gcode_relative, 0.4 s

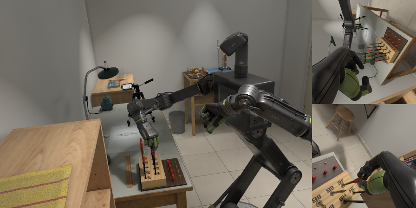R 505 -21 209, -1 -1 -100, -29 96 0, 2, tips 16 36 124, 24 54 126, 6 54 126, -10 43 56, -22 42 51. L 373 263 401, 65 -18 -74, 28 96 2, 10, tips 18 -29 106, 18 -64 108, 7 -44 74, -10 -40 66, -21 -39 60. Base. Camera 788 1033 837, -27 -90 -34, -94 32 -8

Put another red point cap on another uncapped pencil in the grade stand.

T1 G91 G1 X-0.7 Y-0.2 Z-9.9 A0.0 B0.0 C0.0 S0.0
T1 M100 (thumb) -1.2 -0.5 0.0
T2 G91 G1 X0.0 Y0.0 Z0.0 A0.0 B0.0 C0.0 S9.8
